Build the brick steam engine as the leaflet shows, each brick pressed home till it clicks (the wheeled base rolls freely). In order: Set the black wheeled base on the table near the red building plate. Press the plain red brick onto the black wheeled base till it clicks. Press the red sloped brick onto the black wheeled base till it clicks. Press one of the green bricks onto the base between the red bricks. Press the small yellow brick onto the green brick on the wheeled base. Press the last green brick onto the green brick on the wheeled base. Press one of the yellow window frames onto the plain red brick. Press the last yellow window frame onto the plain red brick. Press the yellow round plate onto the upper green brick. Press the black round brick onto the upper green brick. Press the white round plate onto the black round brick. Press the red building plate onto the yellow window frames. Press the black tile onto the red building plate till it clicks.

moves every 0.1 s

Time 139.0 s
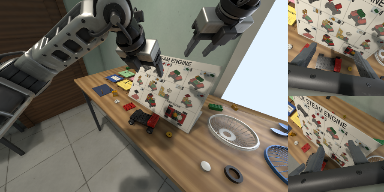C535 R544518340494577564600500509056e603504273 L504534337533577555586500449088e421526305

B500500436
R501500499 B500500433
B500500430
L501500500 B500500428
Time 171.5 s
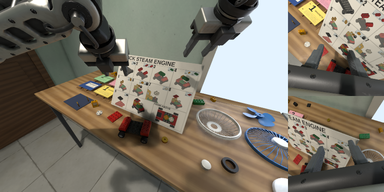C535 R543518340494577564600500509056e604504271 L475533333498577564600500503056e407512296

B500500564
B500500561
B500500558
B500500554
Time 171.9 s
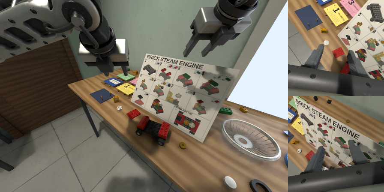C535 R543518340494577564600500509056e604504271 L475533333498577564600500503056e407512297

L501500500 B500500550
B500500546
R501500500 B500500542
B500500538
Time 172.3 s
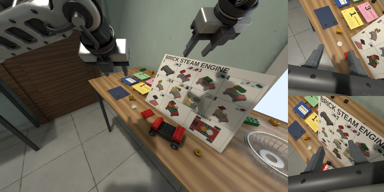C535 R543518340494577564600500509056e604504271 L475533333498577564600500503056e407512297

B500500534
B500500529
B500500525
B500500520
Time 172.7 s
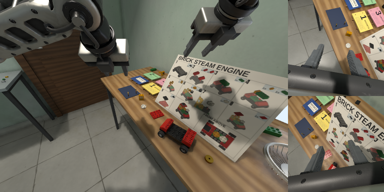C535 R543518340494577564600500509056e604504271 L475533333498577564600500503056e407512297

L501500500 B500500515
R501500500 L501500500500501500500 B500500511
B500500506
hold
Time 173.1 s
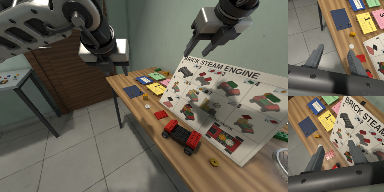C535 R544518340494577564600500509056e604504271 L475533333499577564600500502056e407512297

hold
R502491499500498500500
R505481498500496500500
R514475496500495500500
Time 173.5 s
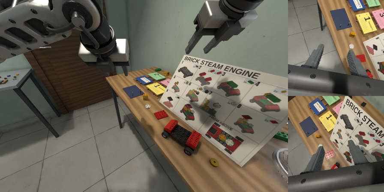C535 R545514340492577564599500512056e604503270 L475533333499577564600500502056e407512297

R525475493499494500500
R537480490499493500500
R545485488499491500500
R550492486499491500500
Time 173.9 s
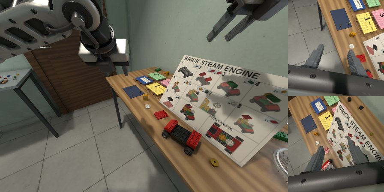C535 R559506336485577562597500523056e611505263 L475533333499577564600500502056e407512297

R551498486499491500500
R551503486499491499500
R551506486499491499500
R551509486499491499500
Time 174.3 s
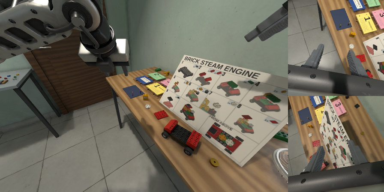C535 R581506330477578558593500536056e620512252 L475533333499577564600500502056e407512297

R550513486499491500500
R549516486499491500500e512515475
R548519487499491499500
R547522487499491499500
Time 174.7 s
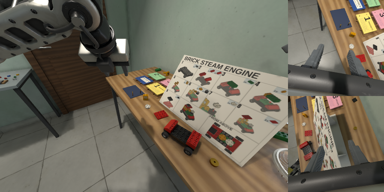C535 R603513324470579554587500549056e625519242 L475533333499577564600500502056e407512297

R545527487499491499500
R543531488500490499500
R540534489500490499500
R536538489499491499500
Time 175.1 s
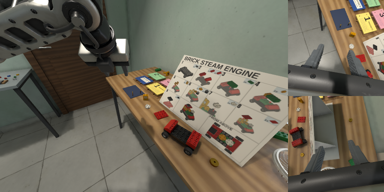C535 R622526318463579548579500561056e628525236 L475533333499577564600500502056e407512297

R533541490499491499500
R529544491499491499500
R525547492499491499500
R521549493499491499500
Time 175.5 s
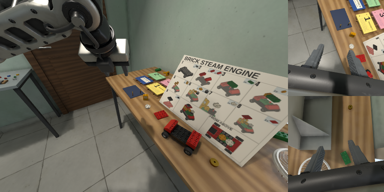C535 R635545314458581542570500571056e629530232 L475533333499577564600500502056e407512297

R518551494499491499500
R513552495500491499500
R509553496500491499500
R506548497500492499500
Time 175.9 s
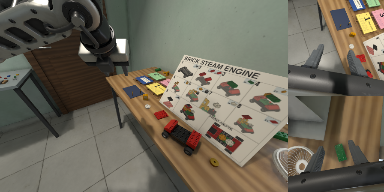C535 R641567312453581535560500580056e629534232 L475533333499577564600500502056e407512297

R504542498499493499500
R502534499499494499500e500503507
R501527499500496500500
R500515500500498500500
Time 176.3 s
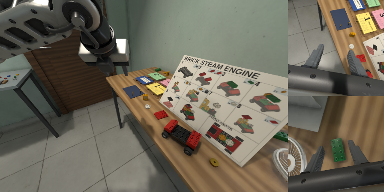C535 R642583311451582530553500585056e628536235 L475533333499577564600500502056e407512297

hold
hold
hold
hold
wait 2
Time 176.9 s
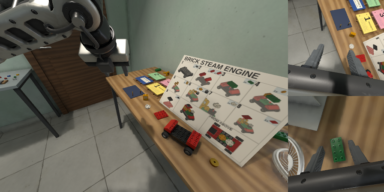C535 R642584311451582530552500585056e628536235 L475533333499577564600500502056e407512297

hold
R500509500
R500518500
R500519500500501500500
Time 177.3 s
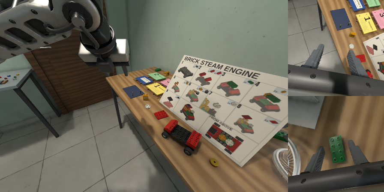C535 R642589311451582530552501585056e628537236 L475533333499577564600500502056e407512297

R499514500
R500507500
R500503500
hold
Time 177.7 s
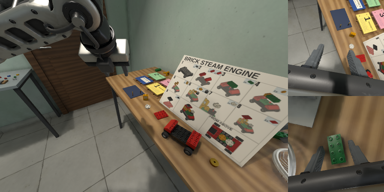C535 R642592311451582530553500585056e628538236 L475533333499577564600500502056e407512297

R500500500500500500464
hold
hold
hold
R500498500
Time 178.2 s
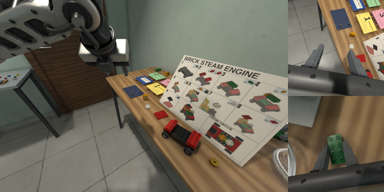C535 R642592311451582530553500585031e628538236 L475533333499577564600500502056e407512297

R500490500
R500479501
R499470501
R499463502500501500500
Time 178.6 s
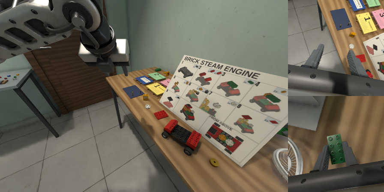C535 R642584312451582530553500585031e628536235 L475533333499577564600500502056e407512297

R498456503
R496450506500501500500
R493449508500501500500
R490449510500502500500
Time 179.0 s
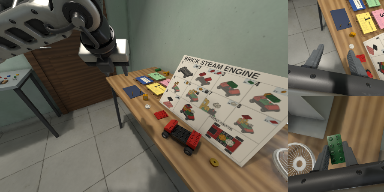C535 R640563314452582531555500584031e628532237 L475533333499577564600500502056e407512297

R487450512
R484451514500501500500e494483518
R480453516500502500500e493481517
R476455517e492480519
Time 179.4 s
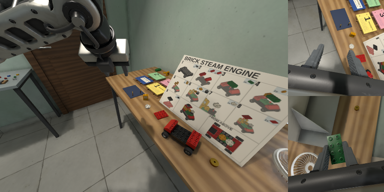C535 R633542320453582532557500582031e626525244 L475533333499577564600500502056e407512297

R471459517500501500500
R467462516500501500500
R462467515501502500500
R457471513
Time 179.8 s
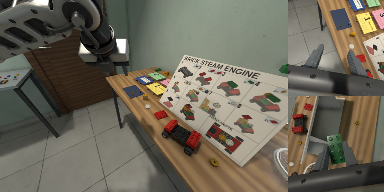C535 R619525327454582534559500581031e622518251 L475533333499577564600500502056e407512297

R453477510500501501500
R450482506500501501500
R449489503500501500500
R448494499500502500500
